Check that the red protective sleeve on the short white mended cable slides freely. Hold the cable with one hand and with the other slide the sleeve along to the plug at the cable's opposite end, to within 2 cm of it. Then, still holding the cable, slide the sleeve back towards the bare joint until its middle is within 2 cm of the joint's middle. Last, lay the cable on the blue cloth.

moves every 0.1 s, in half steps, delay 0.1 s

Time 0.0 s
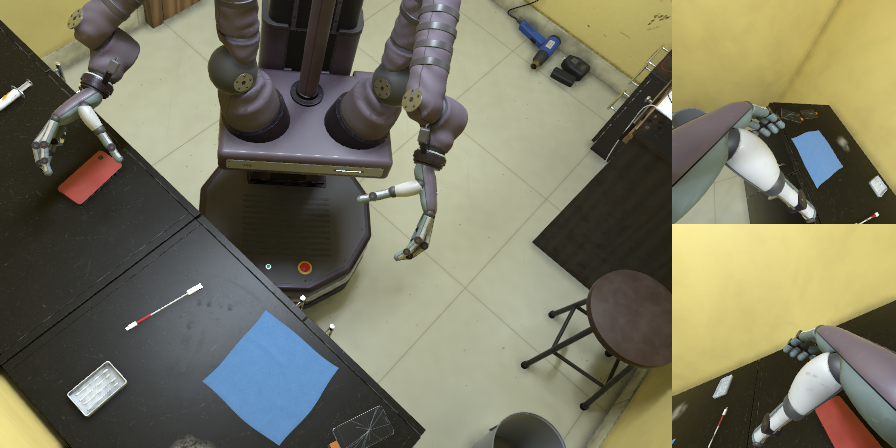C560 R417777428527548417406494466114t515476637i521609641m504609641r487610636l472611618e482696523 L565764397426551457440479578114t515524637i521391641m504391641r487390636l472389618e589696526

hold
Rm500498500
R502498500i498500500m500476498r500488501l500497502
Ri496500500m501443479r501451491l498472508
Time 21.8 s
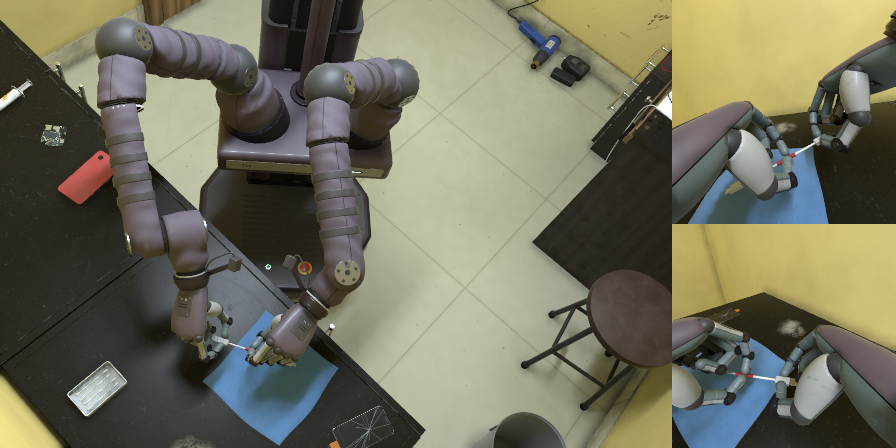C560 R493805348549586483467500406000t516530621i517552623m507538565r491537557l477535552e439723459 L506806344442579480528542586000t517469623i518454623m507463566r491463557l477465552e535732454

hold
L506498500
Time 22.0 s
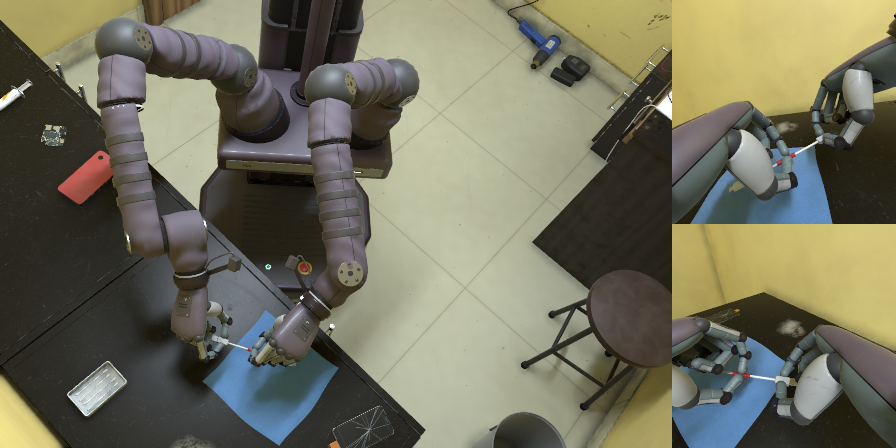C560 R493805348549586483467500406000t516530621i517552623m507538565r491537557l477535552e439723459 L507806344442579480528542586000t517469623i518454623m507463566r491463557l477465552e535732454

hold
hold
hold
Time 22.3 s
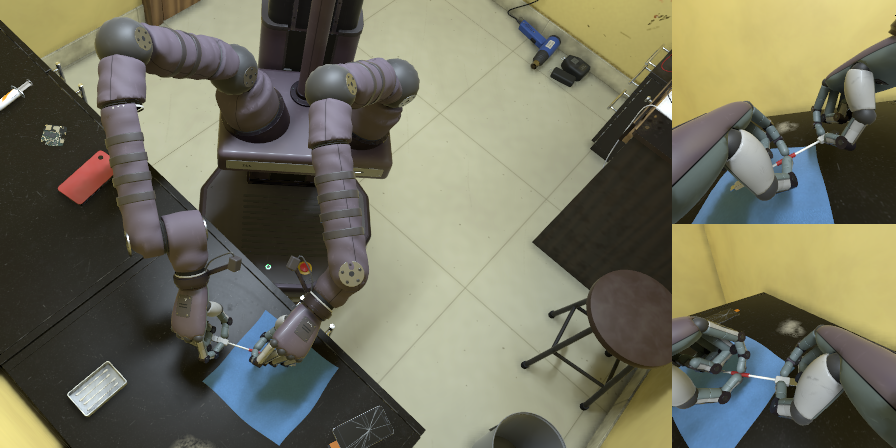C560 R493805348549586483467500406000t516530621i517552623m507538565r491537557l477535552e439723459 L507806343442579480528542586000t517469623i518454623m507463566r491463557l477465552e535732454

Rt501503499 Lt501495498i501503499
L504498502t499500500i500501500
Lt500502500i500498500
L506498502t499505500i499496500
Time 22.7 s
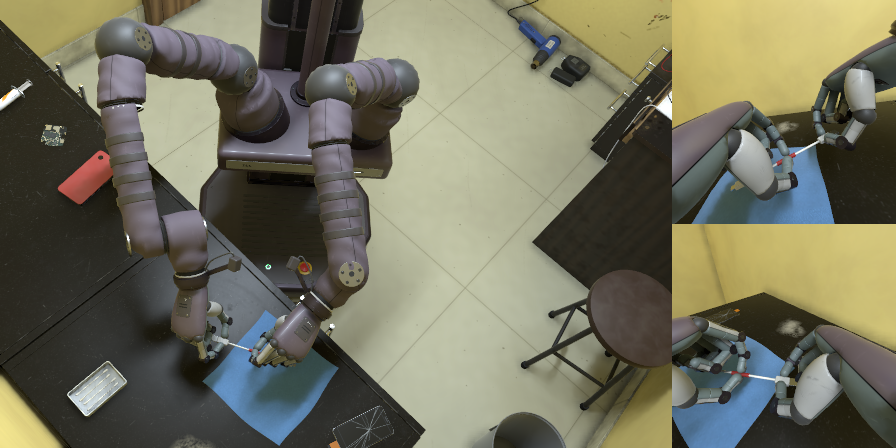C560 R493805348549586483467500406001t516529622i517552623m507538565r491537557l477535552e439723459 L507806344442579480528542586000t517469623i518454623m507463566r491463557l477465552e535732454

L506498500t499510500i498487499m500500502r500502503l500501502
L506496502t499518502i498477500m500501507r500502506l501502505
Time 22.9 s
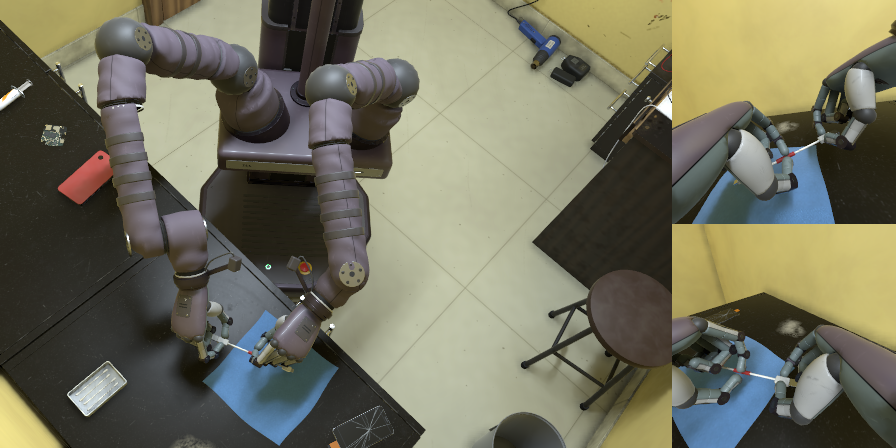C560 R493805348549586483467500406001t517529622i517552623m507538565r491537557l477535552e439723459 L508806344442579480528542586000t516471623i517452623m507463566r491463557l477465552e535732453

L511478515t498513500i498480500m500503509r500502506l501503507
L518456529t498508498m500502509r500501507l501502507
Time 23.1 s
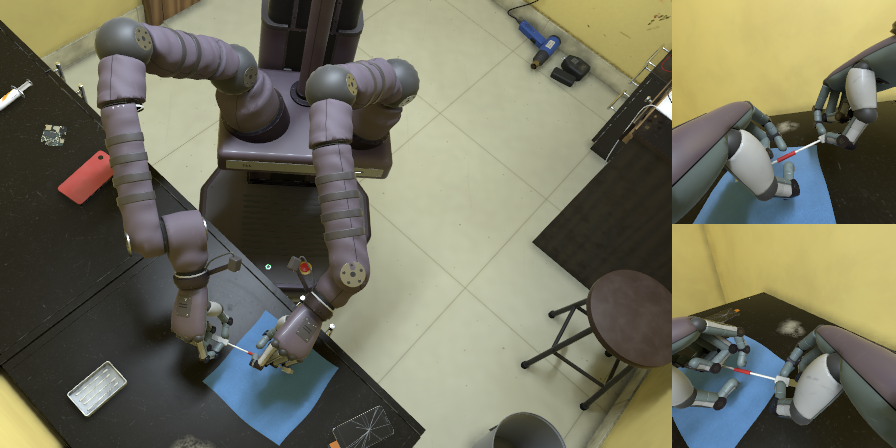C560 R493805348549586483467500406001t517529622i517552623m507538565r491537557l477535552e439723459 L508806343442579480528542586013t516480623i516440622m507464569r491465560l477466555e535732453

L537432549t499502498m500500507r500502506e521444542
R504498500 L558420562t501501499i500499500r500502505l500500503
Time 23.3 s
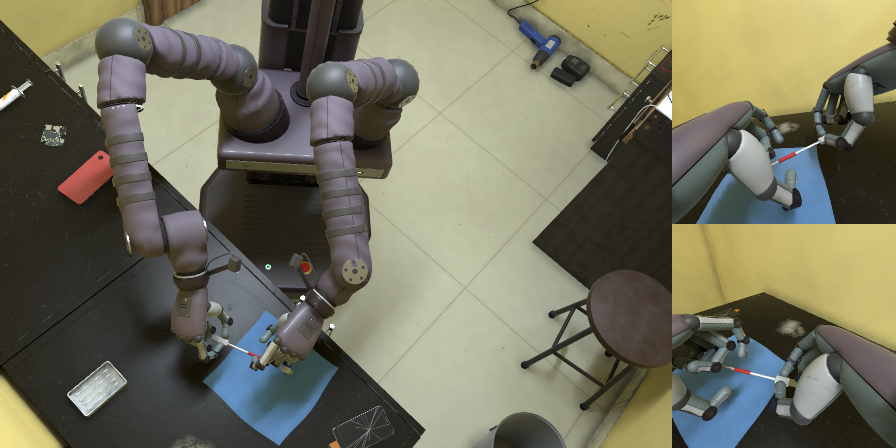C560 R493805348549586483467500406001t517529622i517552623m507538565r491537557l477535552e439723459 L510802346442579480528542586025t514488622i515429623m507466576r491466566l478468561e536727457

R512504495498502496500 L575416570r500501503
R527510488497506492500 L583422568
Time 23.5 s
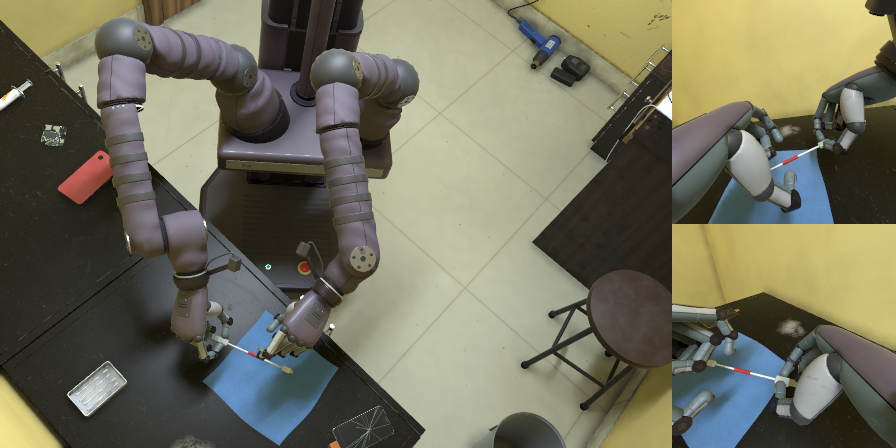C560 R493805348549586483467500406001t517529622i517552623m507538565r491537557l477535552e439723459 L513798349442579479528542586026t514488622i515428623m507465579r491468568l478468562e538724459

R544522479495512488500 L574438557
R554530472495516484500 L559454544
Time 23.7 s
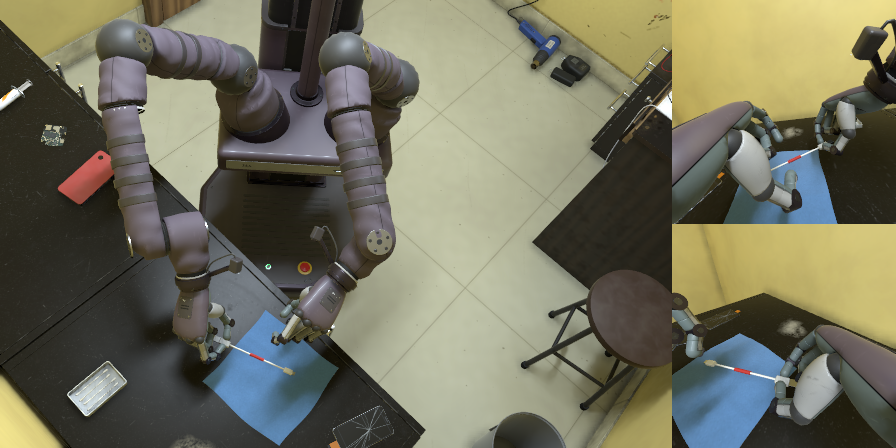C560 R495805347550585482466500406001t517529622i517552623m507538565r491537557l477535552e440723458 L519791355442579479527543586027t515488622i515428623m507465579r491468570l478468563e541718464

R552536474495516486500 L538470529
R539540481497512490500 L521482518
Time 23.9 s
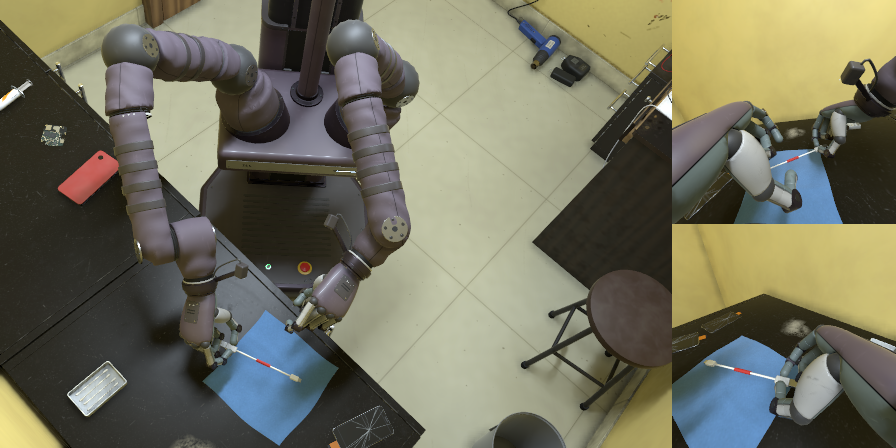C560 R500808344553582478461501408001t517529622i517552623m507538565r491537557l477535552e446723453 L525786359442579479527542586027t515488622i515428623m507465579r491468570l478468563e544714468

R525542490496508494500 Lm500500501
R512542495 L506496504
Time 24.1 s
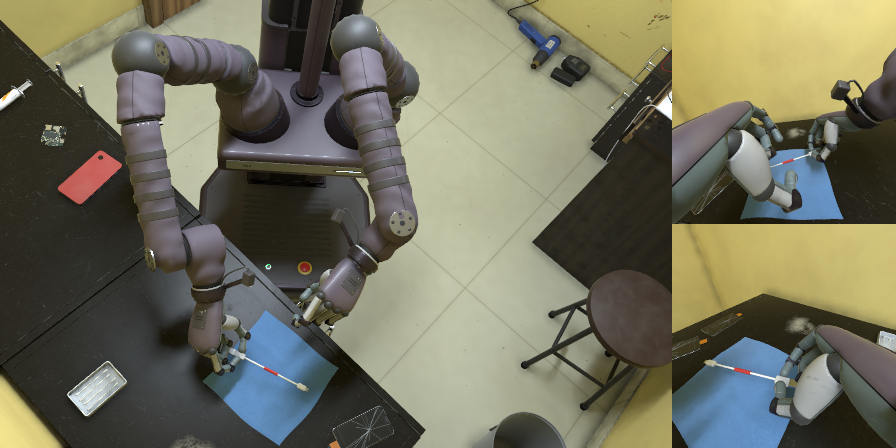C560 R503811342555580476459501409001t517529622i517552623m507538565r491537557l477535552e448723452 L526785360442579480528542586027t515488622i515428623m507465579r491468570l478468563e545713469

R506538498
R504532500
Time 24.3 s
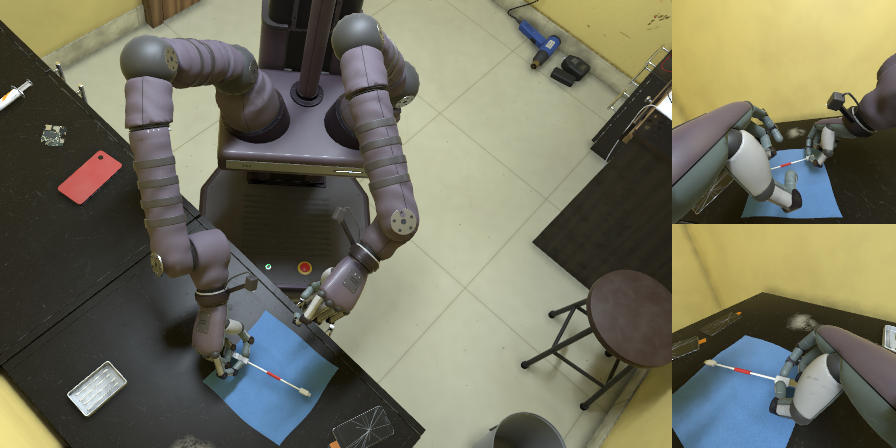C560 R504815341556579475457501410001t517529622i517552623m507538565r491537557l477535552e453723449 L527785361442579480528542586027t515488622i515428623m507465580r491468570l478468563e545713469

R502522502
R502514502
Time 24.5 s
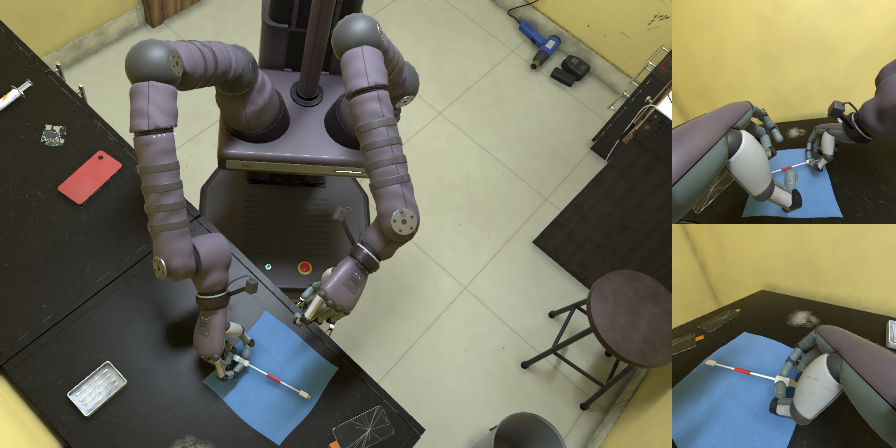C560 R504818341556579475457501410001t517529622i517552623m507538565r491537557l477535552e455723448 L527785360442579480528542586027t515488622i515428623m507465580r491468570l478468563e545713469

hold
hold
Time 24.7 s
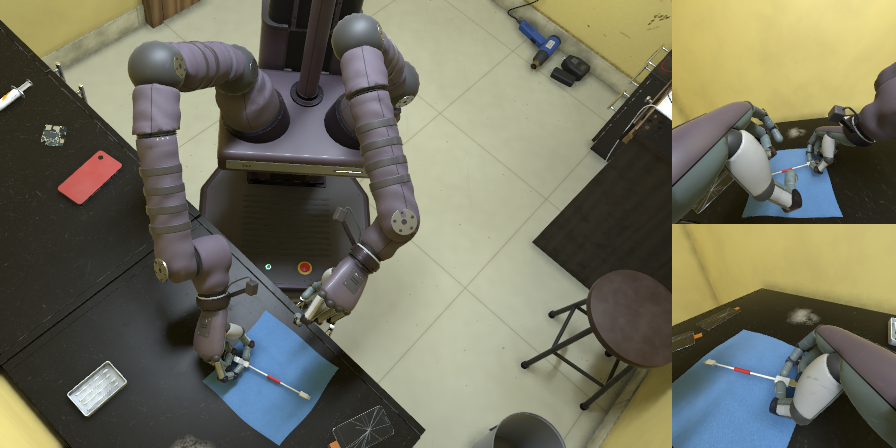C560 R504819341556579474457501410001t517529622i517552623m507538565r491537557l477535552e455723447 L527785360442579480528542586027t515488622i515428623m507465580r491468570l478468563e545713469

hold
hold
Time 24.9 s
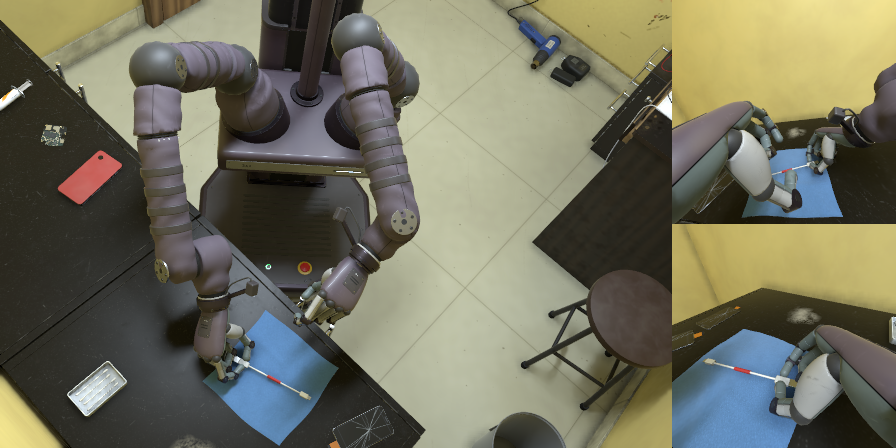C560 R504819341556579474457501410001t517529622i517552623m507538565r491537557l477535552e455723447 L527785360442579480528542586027t515488622i515428623m507465580r491468570l478468563e545713469

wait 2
R500498504t500502499i501497498
Rt501500500i500499500
Rt500498500i500502500
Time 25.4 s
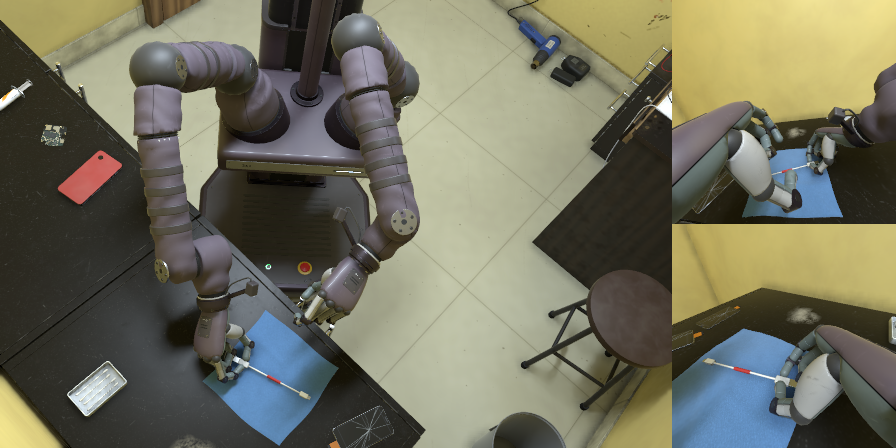C560 R504819342555579474457501410001t517529622i517552623m507538565r491537557l477535552e455723447 L527785360442579480528542586027t515488622i515428623m507465580r491468570l478468563e545713469

R500498502t499495501i499504500
Rt498489502i498512500m500499503r500498503l500499502
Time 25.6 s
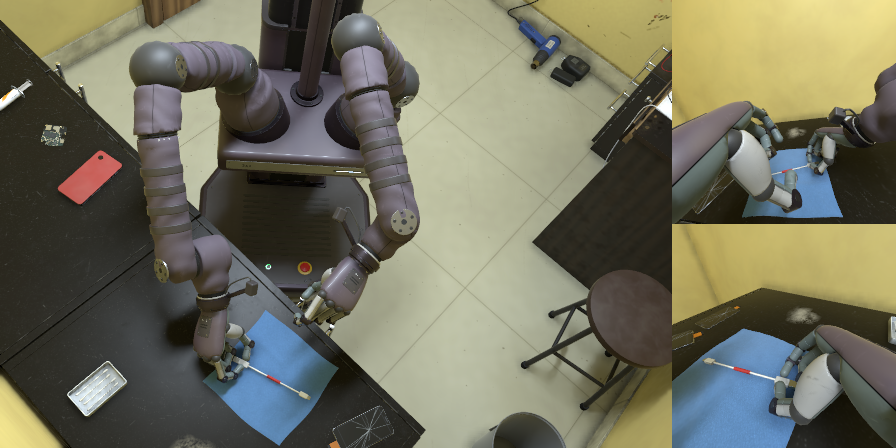C560 R504819342555579474457501410002t517528622i517553623m507538565r491537557l477535552e455723447 L527785360442579480528542586027t515488622i515428623m507465580r491468570l478468563e545713469

R500496502t497485500i498519499m500499507r500498506l501498505
R502482502t497489499m500499507r500498506l501498505
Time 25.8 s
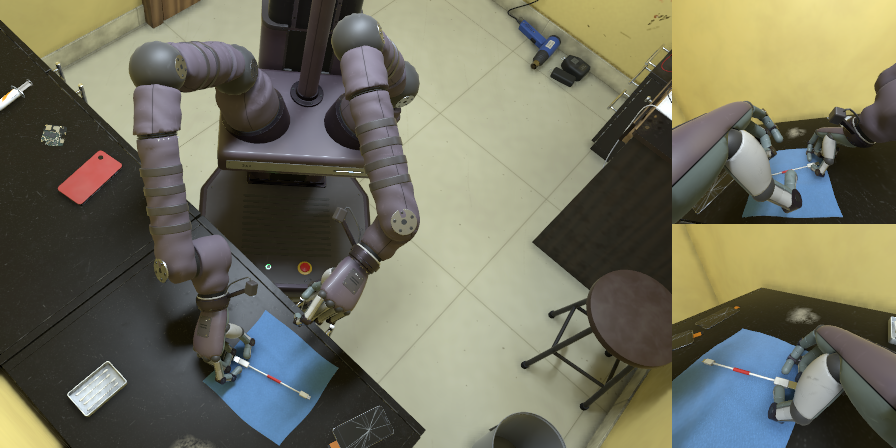C560 R504819342555579474457501410017t515518623i515564623m507537569r491535560l477534554e455723447 L527785360442579480528542586027t515488622i515428623m507465580r491468570l478468563e545713469

R502466502t499494499i500508500m500500507r500499507l501499506
R499446508m500499507r500498506l500499505e474490526
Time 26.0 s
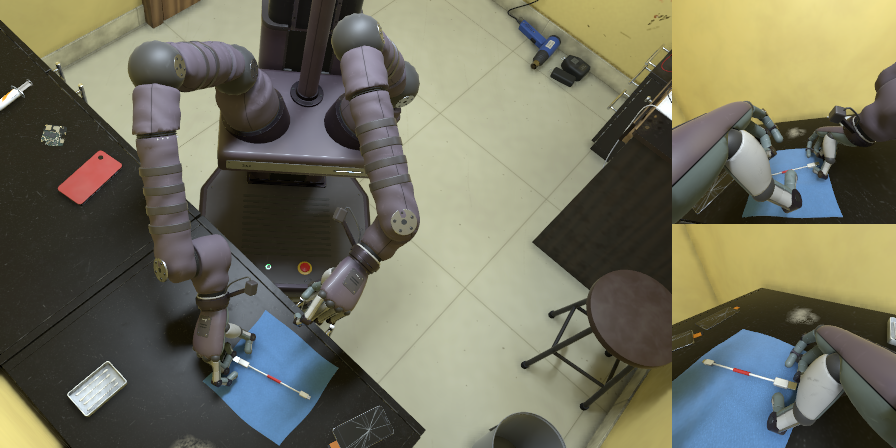C560 R504818342555579475457501410026t514513622i515572622m507536572r491534563l478533557e455723448 L527785360442579480528542586027t515488622i515428623m507465580r491468570l478468563e545713469

R495430518t501499500m500499506r500498505l500499504e469482538
R485420539r500499503e462472559
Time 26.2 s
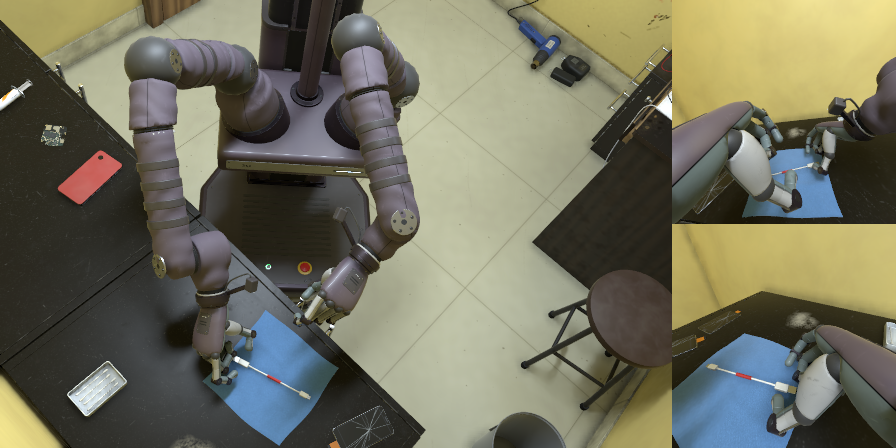C560 R504813342555579474457501410027t514512622i515572623m507535578r491533568l478532561e452721451 L527785360442579480528542586027t515488622i515428623m507465580r491468570l478468563e545713469

R474416560l500499501e456464577
R467416572m500500501r500500501e456462589
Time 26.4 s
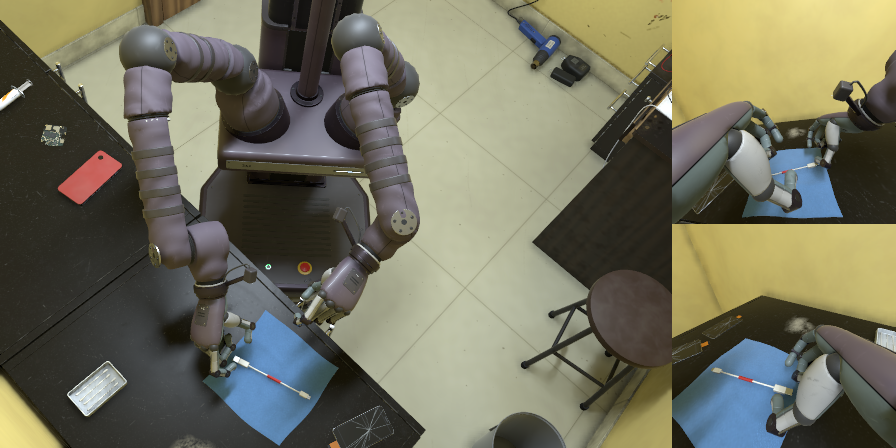C560 R502808345555579474457501410027t515512622i515572623m507535579r491532569l478532562e451720453 L527785360442579480528542586027t515488622i515428623m507465580r491468570l478468563e545713469

R467420574e459464591
R473434564
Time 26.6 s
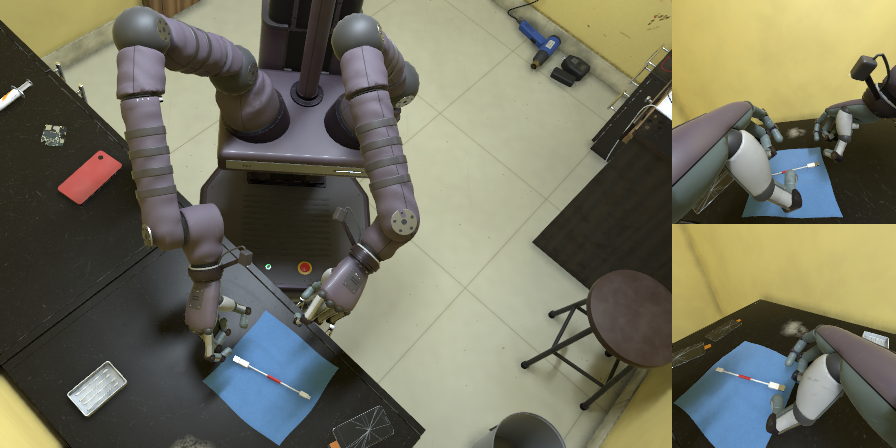C560 R499801350555579474457501410027t515512622i515572623m507535580r491532570l478531562e447717461 L527785360442579480528542586027t515488622i515428623m507465580r491468570l478468563e545713469

R480450551
R490470531
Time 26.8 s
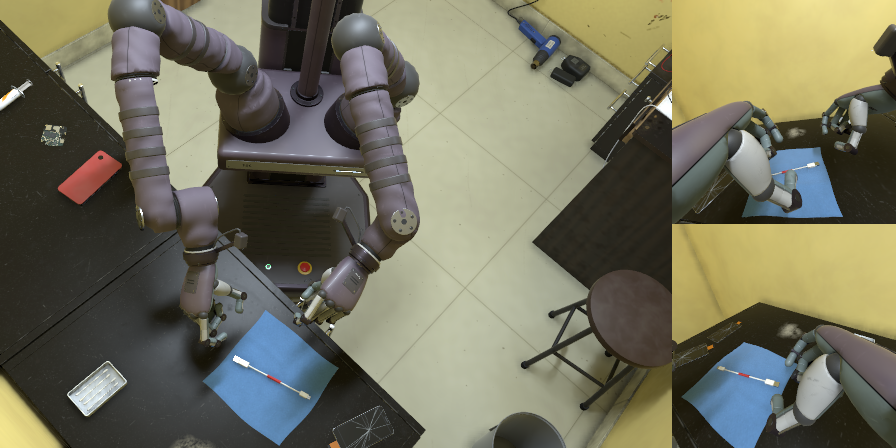C560 R497795356555579474457501410027t515512622i515572623m507535580r491532570l478531562e444713470 L527785361442579480528542586027t515488622i515428623m507465580r491468570l478468563e545713469

R495484516
hold
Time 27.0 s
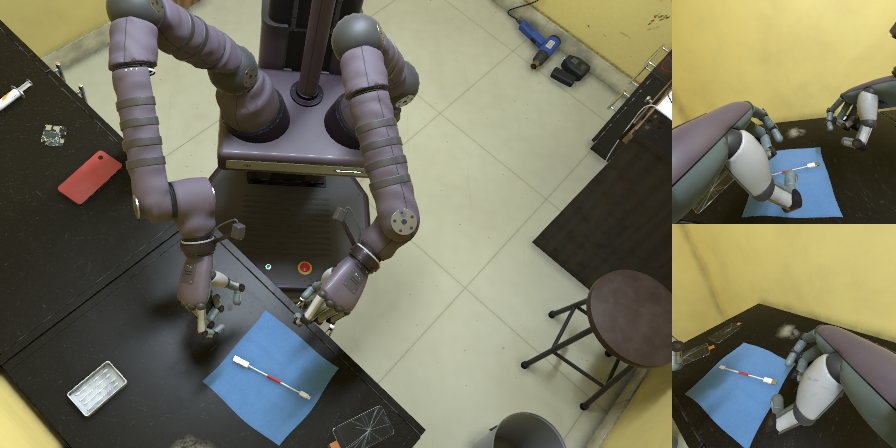C560 R496793358555579474457501410027t515512622i515572623m507535580r491532570l478531562e443712472 L527785360442579480528542586027t515488622i515428623m507465580r491468570l478468563e545713469

hold
hold
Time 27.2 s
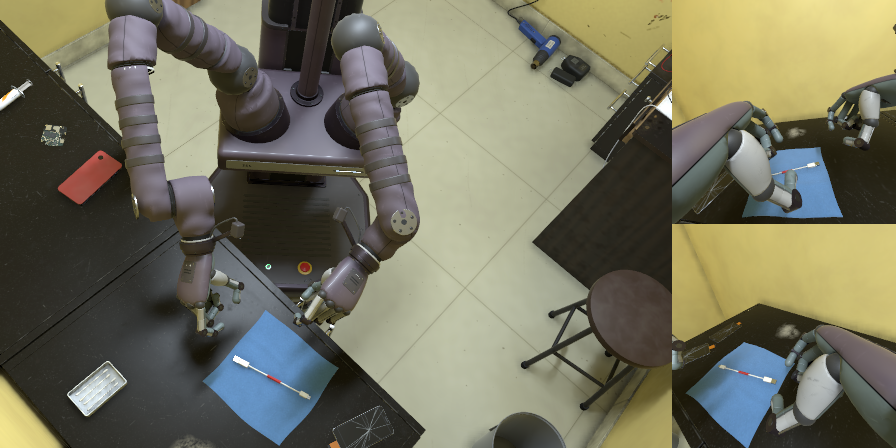C560 R496793358555579474457501410027t515512622i515572623m507535580r491532570l478531562e443712473 L527785360442579480528542586027t515488622i515428623m507465580r491468570l478468563e545713469

hold
hold
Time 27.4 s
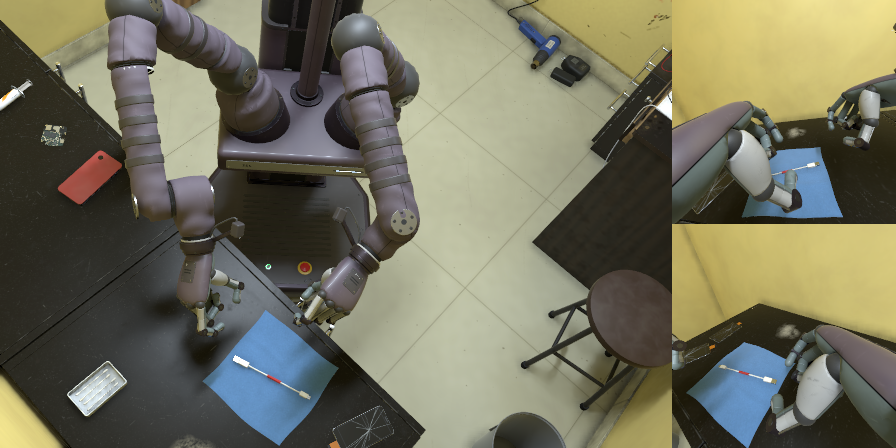C560 R496793358556579475457501410027t515512622i515572623m507535580r491532570l478531562e443712473 L527785360442579480528542586027t515488622i515428623m507465580r491468570l478468563e545713469

hold
hold
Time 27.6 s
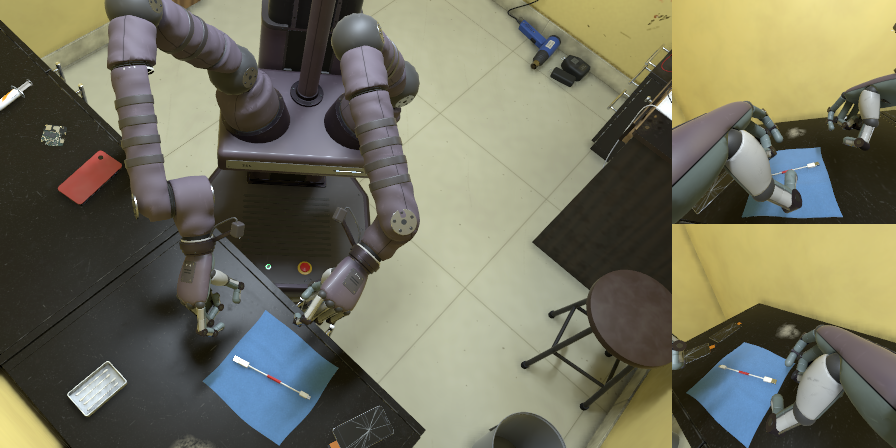C560 R496793358556579475457501410027t515512622i515572623m507535580r491532570l478531562e442712473 L527785360442579480528542586027t515488622i515428623m507465580r491468570l478468563e545713469

hold
hold
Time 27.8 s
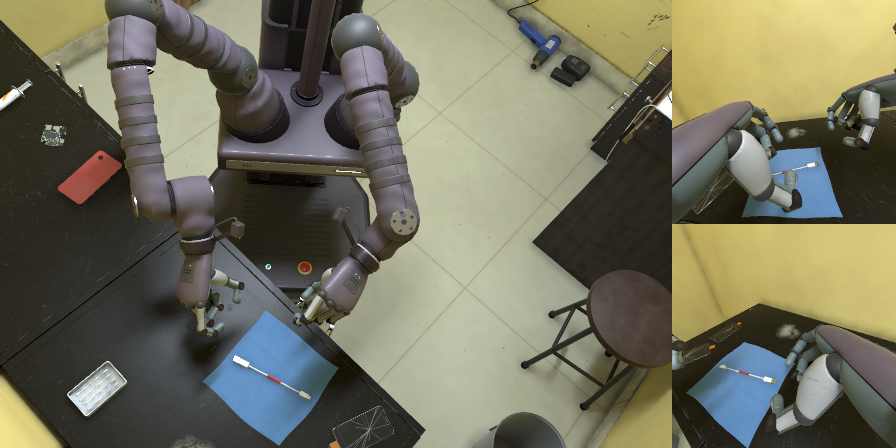C560 R496793358556579475457501410027t515512622i515572623m507535580r491532570l478531562e442712473 L527785360442579480528542586027t515488622i515428623m507465580r491468570l478468563e545713469

hold
hold
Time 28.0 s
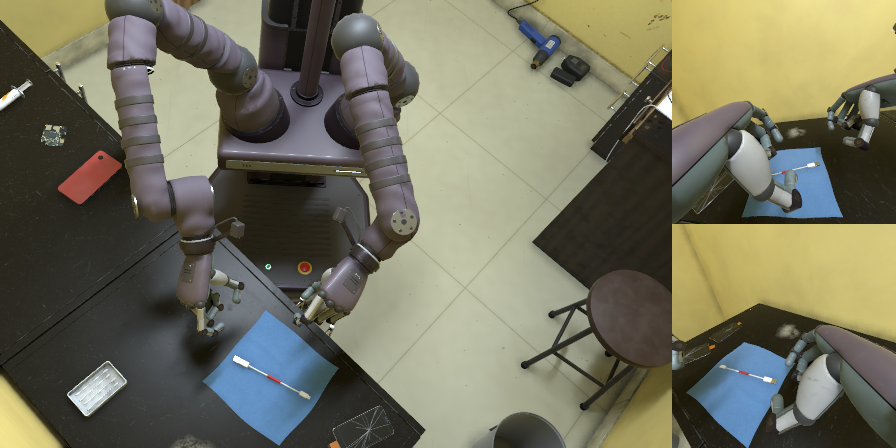C560 R496793358556579475457501410027t515512622i515572623m507535580r491532570l478531562e442712473 L527785360442579480528542586027t515488622i515428623m507465580r491468570l478468563e545713469

done
